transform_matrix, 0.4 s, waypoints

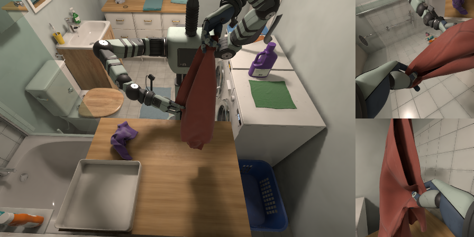R 510 -53 1259, -25 79 -55, 78 50 37, 0, tips 19 57 95, 18 70 108, 4 32 102, -11 56 102. L 524 51 1544, 86 9 -50, -10 99 0, 0, tips 20 -59 93, 16 -70 108, 5 -28 99, -10 -56 103. Base. Camera 983 -41 1821, -58 -2 -81, -4 100 0
right matrix: -0.570 0.783 -0.249 0.510 0.342 0.502 0.794 -0.053 0.747 0.368 -0.554 1.259; gripper: 0.000; thumb: 0.019 0.057 0.095; index: 0.018 0.070 0.108; middle: 0.004 0.032 0.102; ring: -0.011 0.056 0.102
left matrix: -0.501 -0.102 0.860 0.524 -0.056 0.995 0.086 0.051 -0.864 -0.005 -0.504 1.544; gripper: 0.000; thumb: 0.020 -0.059 0.093; index: 0.016 -0.070 0.108; middle: 0.005 -0.028 0.099; ring: -0.010 -0.056 0.103
base: 0.000 0.000 0.000

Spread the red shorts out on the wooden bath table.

right thumb: 0.018 0.071 0.082; index: 0.017 0.055 0.107; middle: 0.005 0.025 0.097
left matrix: -0.501 -0.102 0.860 0.524 -0.057 0.995 0.085 0.051 -0.864 -0.006 -0.504 1.545; thumb: 0.018 -0.072 0.082; index: 0.016 -0.055 0.107; middle: 0.005 -0.026 0.098
